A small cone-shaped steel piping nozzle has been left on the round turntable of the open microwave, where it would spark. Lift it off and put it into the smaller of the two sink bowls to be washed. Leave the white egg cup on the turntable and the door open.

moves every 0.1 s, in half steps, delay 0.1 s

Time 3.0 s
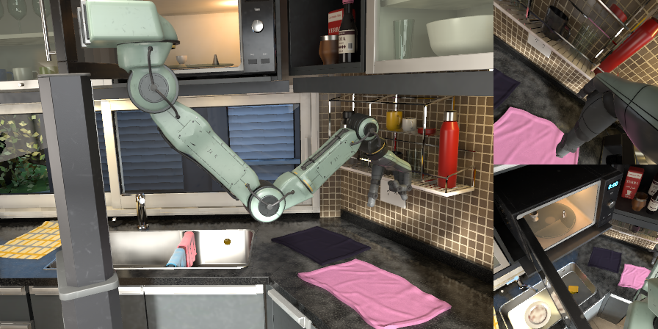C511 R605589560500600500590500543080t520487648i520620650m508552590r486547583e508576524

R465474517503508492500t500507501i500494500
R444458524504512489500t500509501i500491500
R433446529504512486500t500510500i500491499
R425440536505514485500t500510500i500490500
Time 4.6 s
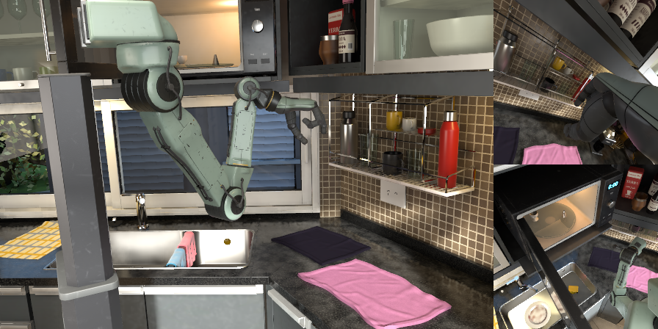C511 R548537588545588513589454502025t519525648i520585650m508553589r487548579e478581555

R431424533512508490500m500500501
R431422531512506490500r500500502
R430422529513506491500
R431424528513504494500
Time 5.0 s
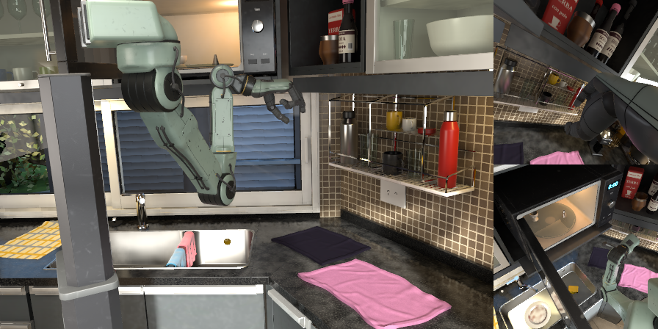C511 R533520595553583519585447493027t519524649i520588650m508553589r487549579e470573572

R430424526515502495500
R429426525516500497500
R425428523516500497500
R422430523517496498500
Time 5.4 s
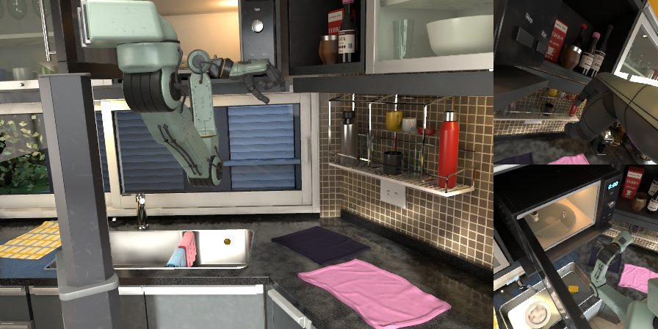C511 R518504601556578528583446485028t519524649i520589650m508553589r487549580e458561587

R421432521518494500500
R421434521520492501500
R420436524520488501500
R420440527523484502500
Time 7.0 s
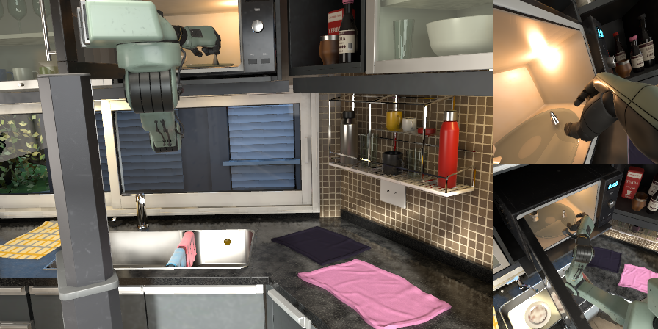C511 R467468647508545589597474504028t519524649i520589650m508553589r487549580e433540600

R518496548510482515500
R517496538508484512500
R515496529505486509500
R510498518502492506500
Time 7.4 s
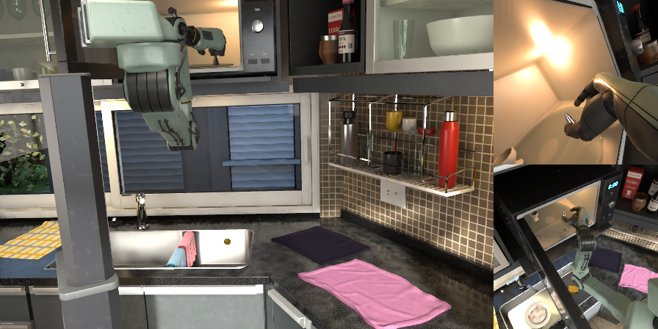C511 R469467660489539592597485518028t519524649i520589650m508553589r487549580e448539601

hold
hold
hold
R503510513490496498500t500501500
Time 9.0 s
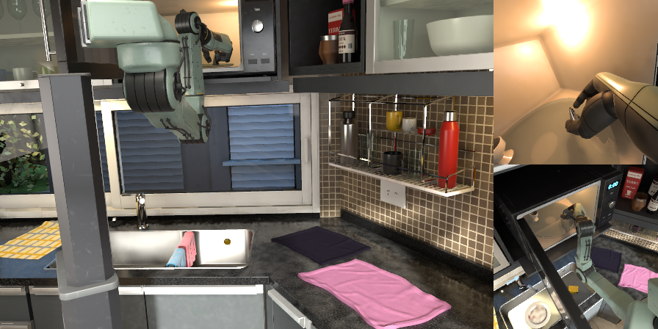C511 R472475669482557580595489530015t520533648i520581650m508552589r487548580e454534603

Rt499503500i500496500
Rt500503500
Rt500503500i500496500
Rt500503500i500496500
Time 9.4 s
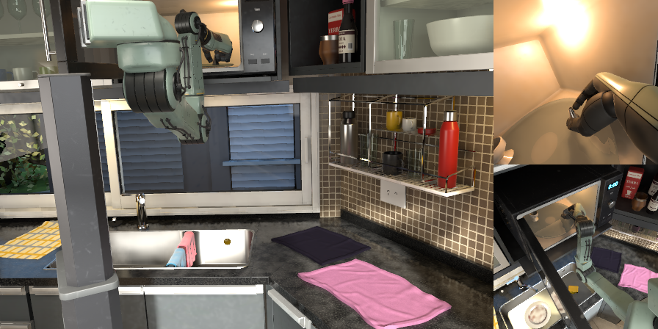C511 R472475669482557580595489530009t519536648i521577650m508552590r487548580e454534603

Rt500503500i500496500
Rt500504500i500496500
Ri500496500
Rt500501500i500498500
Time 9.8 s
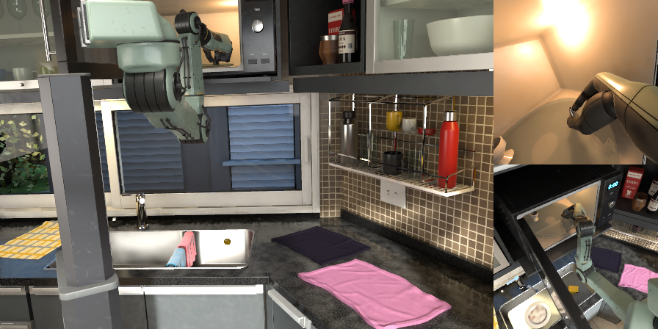C511 R472475669482557580595489530004t519540649i521573650m508552590r487548580e454534603

Rt500502499i500497499m500500499r500500499
Rt501505498i501495498m500500496r500500496
R500498500t501506498i501494498
R500492497506500500500t500506499m500500496r500500496
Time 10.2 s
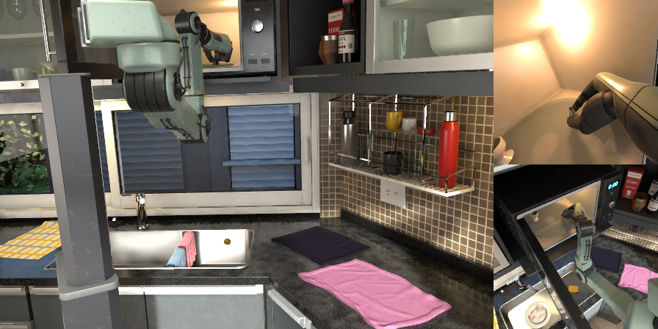C511 R472475669482557580595489530002t520541648i521571650m508552587r487548578e454534603

R502484490513500502500m500500496r500500497
R504480480517500504500m500500496r500500497
R507478475517500504500t501506499m500500496r500500497
R506482473517500504500m500500496r500501497
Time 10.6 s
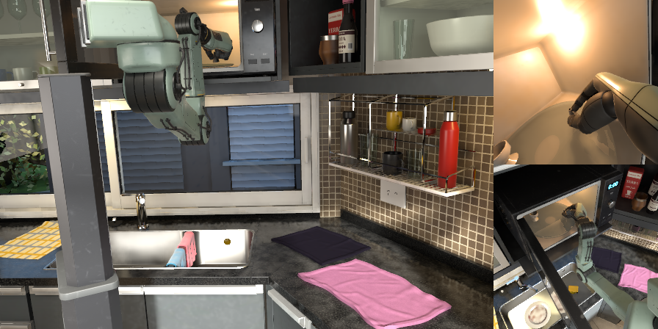C511 R472471668481550584595488529002t519541648i521571650m508553583r487548574e454536602

R506486476513500502500r500501497
R504492486507500502500
Rm500501498r500501498
hold
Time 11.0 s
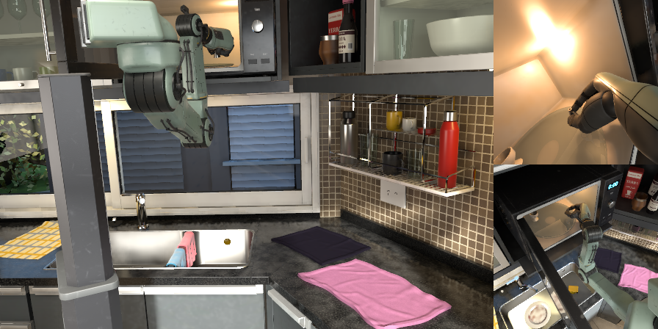C511 R473468663480542589595487528001t519541649i521571650m508553579r487549570e457538601

hold
R488500492503494497500
R477500483508486493500
R471500472508478491500
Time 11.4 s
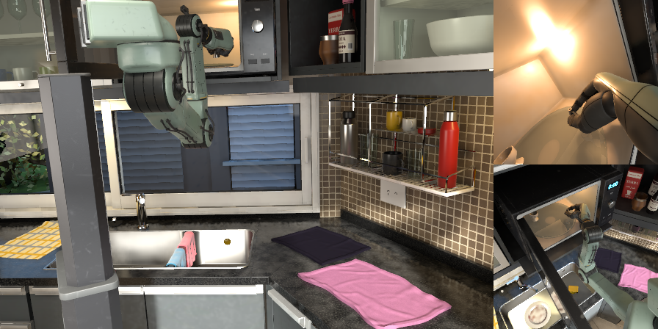C511 R471468662477541589594485531002t519541649i521571650m508554578r486550569e457540600

R468498467509474489500
R467500459511470488500
R469502455511466488500
R475500450509466486500
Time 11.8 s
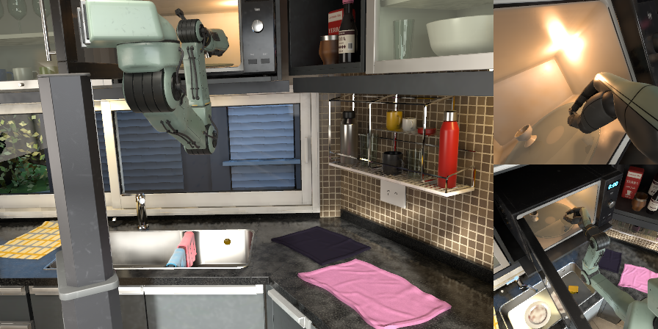C511 R463468654464537586585475547002t519541649i521571650m508554578r486550569e463545597

R481500445507464486500
R489500441505464488500t502506498r500501500
R494504439504464486500
R503508434502464485500
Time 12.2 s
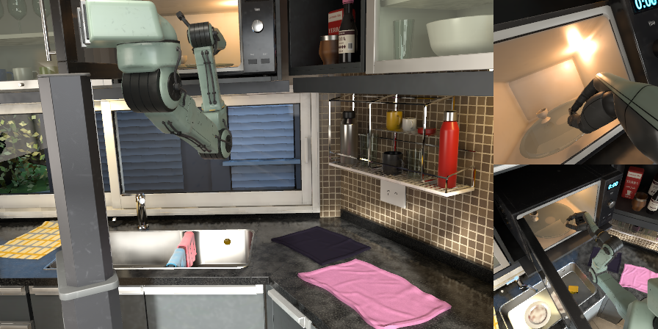C511 R459468642447537576567464564002t519541649i521571650m508554578r486551569e479546591

R511512430500464484500
R514520424497466484500
R517528422496466483500
R523540419494468481500
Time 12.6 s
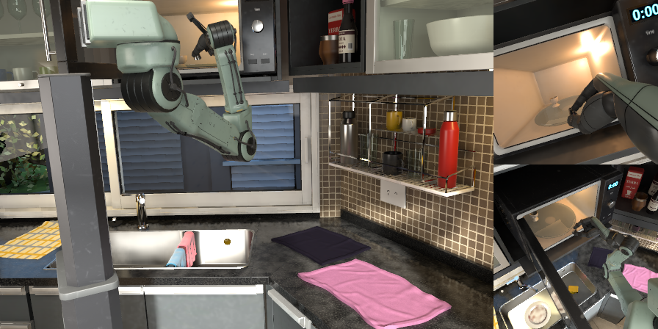C511 R460472626435545562544457578002t520542648i521571650m508554578r486551569e498548579

R525552420493468480500
R528566428493472480500
R528578438494476481500
R524590455494480481500
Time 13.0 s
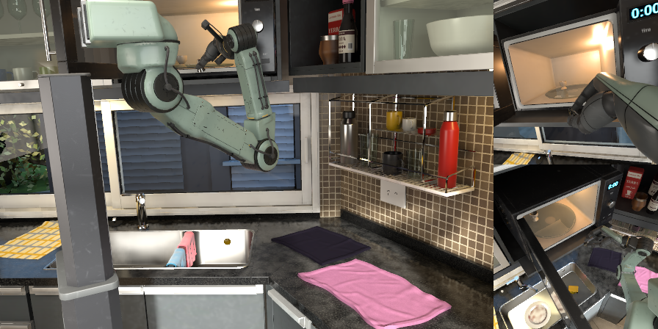C511 R465483611432556547523455586002t520542648i521571650m508554578r486551569e508553565

R521598469494484481500
R517602486494488481500
R515604495494490481500
R511606504494492481500
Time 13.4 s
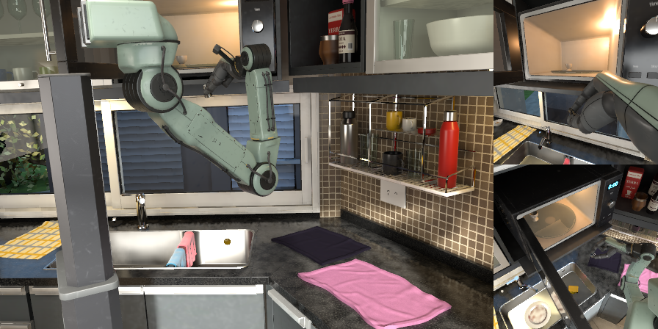C511 R470507603436568537505456590002t520542648i521571650m508554578r486551569e501572550

R509604511496494483500
R507604518496496483500
R507604523496498483500
R507602526496500483500
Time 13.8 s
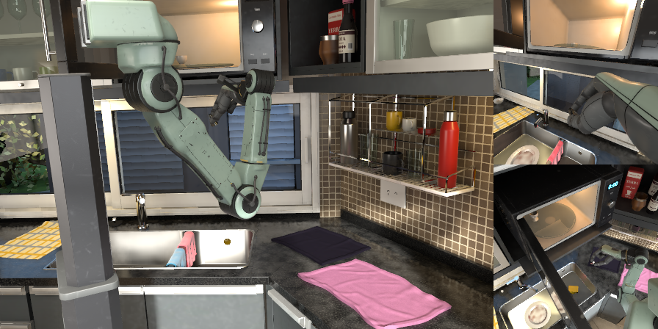C511 R472531606444576532496459591002t520542648i521571650m508554578r486551569e486584542

R506600529496502483500
R505600530494502484500
R503600531494500484500
R502600533494500481500
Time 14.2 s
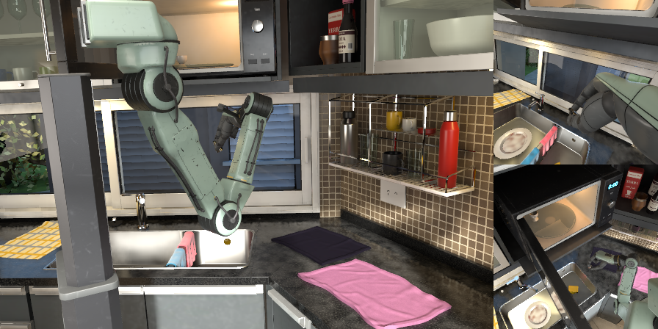C511 R473551611452583529492463592002t520542648i521571650m508554578r486551569e476590537

R502600536494502481500
R500600537494502484500
R502600538494502484500
R504598539496504483500
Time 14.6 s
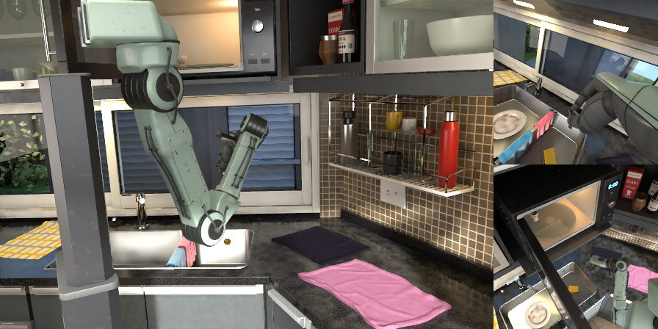C511 R474574619463589524487469594002t520542648i521571650m508554578r486551569e465595532

R504596539497504481500
R503598540496504483500
R501598541496504483500
R501598541497504481500
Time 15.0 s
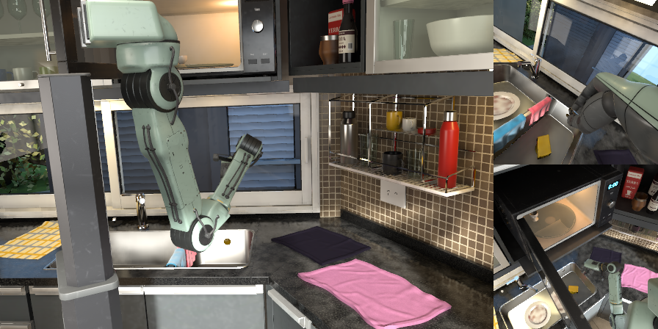C511 R475599628476595520484476596002t520542648i521571650m508554578r486551569e457597527

R504596541497504481500
R504598541496504483500
R504598541497504484500
R503596543498504483500
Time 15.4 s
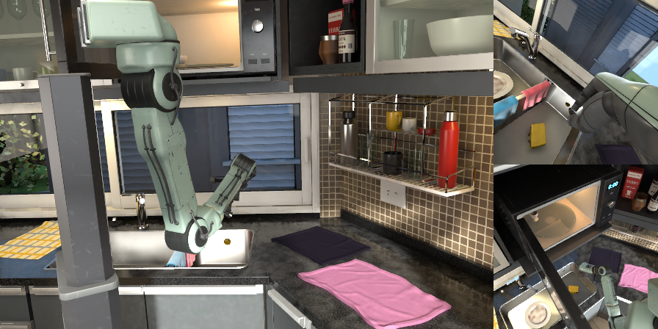C511 R476619635487598516483482597002t520542648i521571650m508554578r486551569e455598527

R503596543497504481500
R503596543497504481500
R503598543497502481500
R501598541497502481500
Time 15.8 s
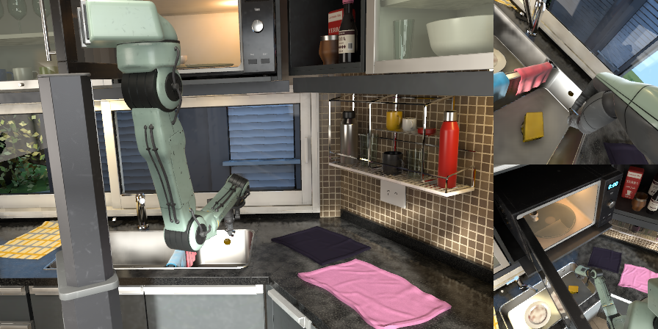C511 R477644645502599512482489598002t520542648i521571650m508554578r486551569e454597531

R501596541498504483500
R500594540498504483500
R502588538498502483500
R503578534500502484500
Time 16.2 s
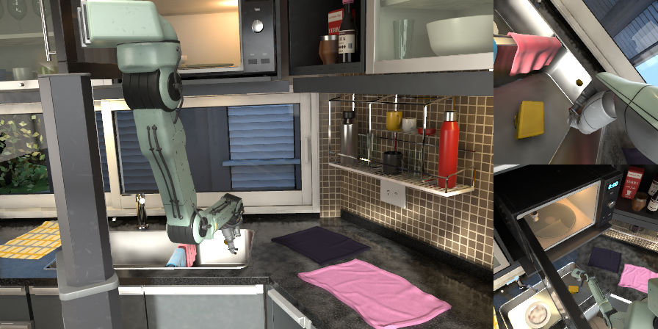C511 R478664652513599508482494598002t520542648i521571650m508554578r486551569e454595538

R503568531501502486500
R504560529501502489500
R504550526501502489500
R504540520501502492500e506468553
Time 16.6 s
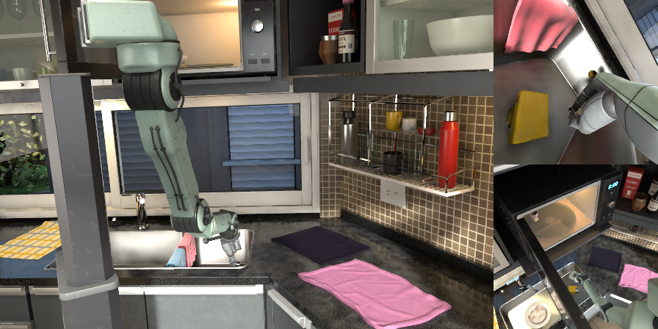C511 R479682658525597506482499598002t520542648i521571650m508554578r486551569e455589552

R503534516500500494500
R503526513500500494500
R501522507
R500512506500500497500
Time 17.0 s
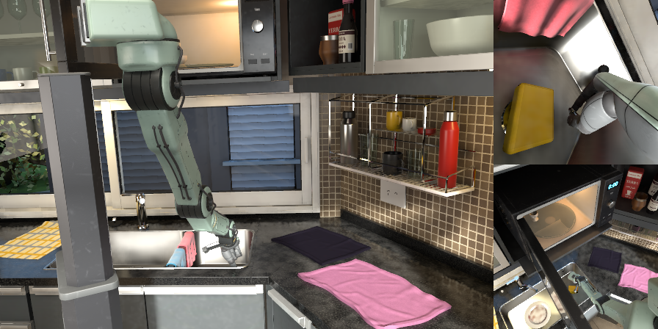C511 R480689661530595505482500598002t520542648i521571650m508554578r486551569e457583562

hold
hold
hold
Rt501503499i501497499
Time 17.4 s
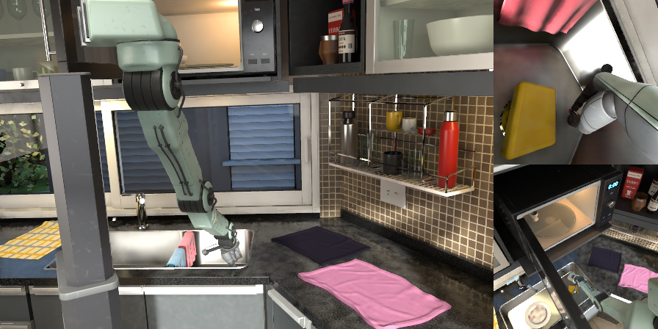C511 R480690662531595505482500598001t520542648i521571650m508554578r486551569e457582564

Rt500501500i500499500
Rt500499500i500501500
hold
Rt500499500i500501500
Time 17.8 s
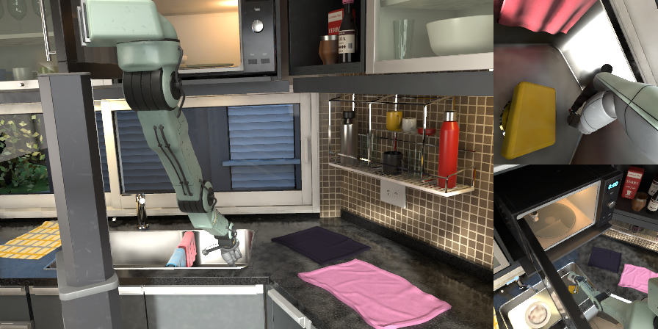C511 R480690662531595505482500598002t520541648i522572650m508554578r486551569e457582564

Rt500499500i500501500
Rt500496500i499504500
Rt500493500i499506500m500500502r500499504
Ri499506500m500497505r500499506
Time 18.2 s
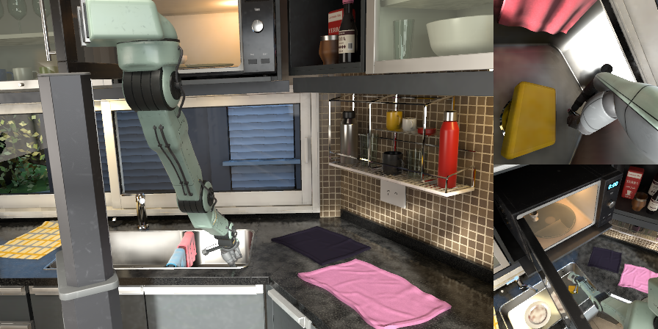C511 R480690662531595505482500598007t520538648i521574650m508554578r486551569e457582564

Rt499496500m500497506r500499506
Rm500500504r500499506
Rm500500503r500499504
R500494500t500497500i500502500m500500503r500499503
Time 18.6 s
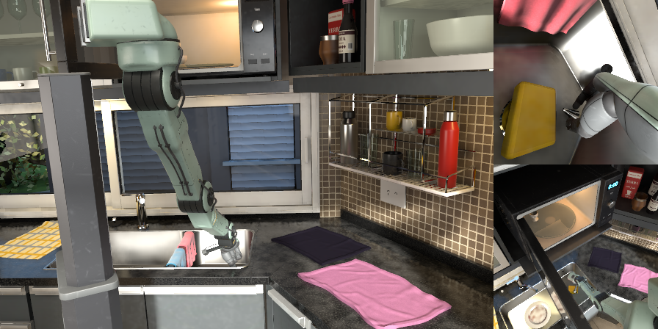C511 R480690662531595505482500598013t520533648i521580650m508552584r487549578e457582564

R500478500m500499504
R500462500i499502500m500500503
R499448498t500496500i499504500m500501502
R500440497i499503500m500501502
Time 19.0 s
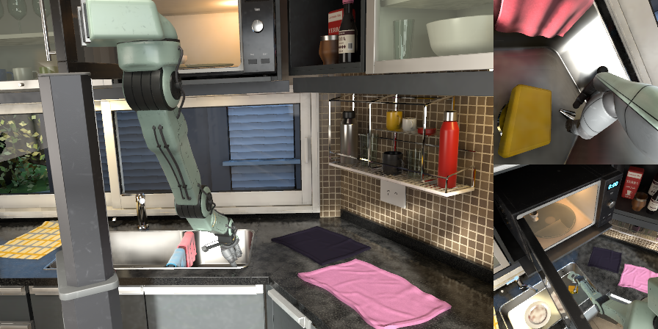C511 R480685662531595505482500598017t519531648i520582650m508551588r487548579e455587555

R500434494i500502500
R501426492t500496500i500503500m499501501
R501420489500500500500t500499501i500501500
R498414483t500496501i499504500
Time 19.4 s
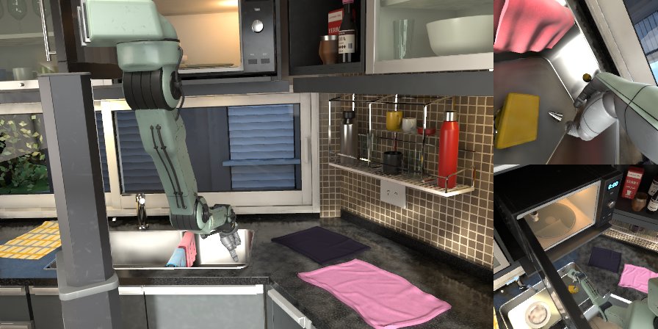C511 R479671660531595506482500598022t519527648i520585650m508552589r487548579e454590548

R499408477t500499500i499501500
R499404472t500496500i499504500
R499406469t500501500i500499500
R498414470t500497500i500503500
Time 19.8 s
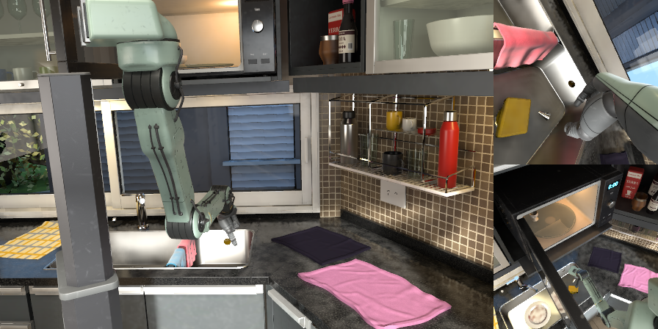C511 R479648655531595506482499598028t519523649i519589650m508553590r487548579e451594538

R498424473t501500500i500499500
R500436479t500496500i500503500
R500448482t500494500i500506500
R499468490t500491500i500510500
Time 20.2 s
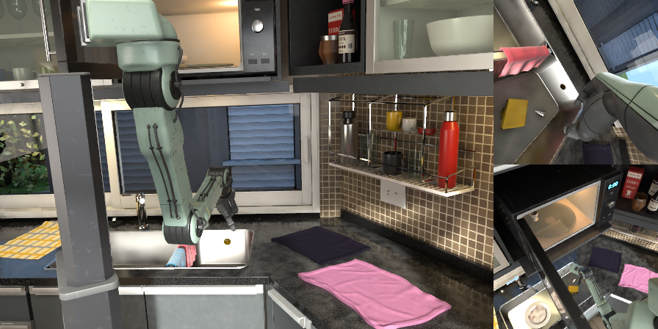C511 R479633649531595506482499598031t519521649i520590650m507553590r487548579e451595535

R500486497t500492500
hold
Rt500498500
hold
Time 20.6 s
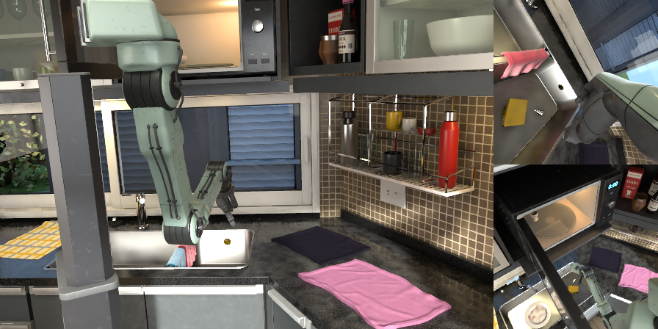C511 R479629648531595506482500598044t519513649i520599650m507553590r487548579e451595535

hold
hold
hold
hold
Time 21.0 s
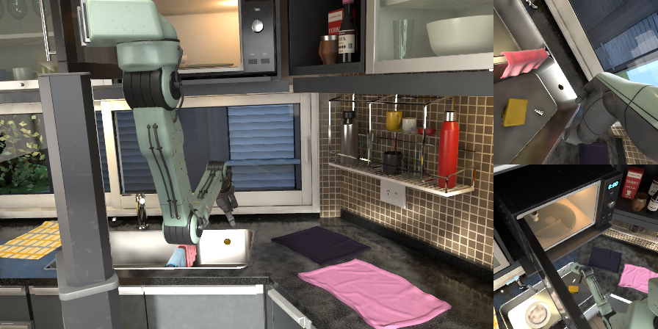C511 R479630648531595505482500598044t519512649i520599650m507553590r487548579e451595535

hold
hold
hold
hold
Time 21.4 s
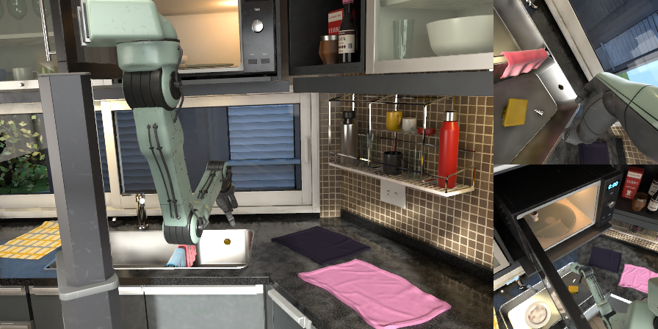C511 R479630648531595505482500598044t519512649i520599650m507553590r487548579e451595535

hold
hold
hold
hold
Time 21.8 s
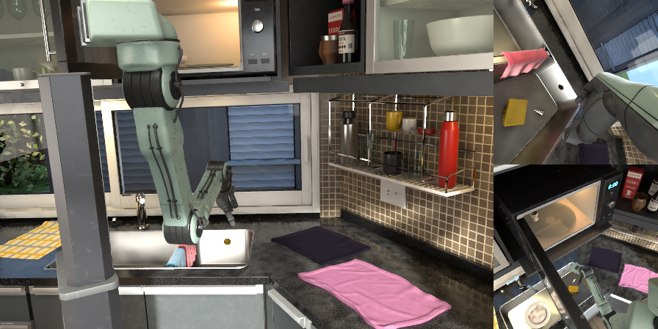C511 R479630648531595505482500598044t519512649i520599650m507553590r487548579e451595535

done
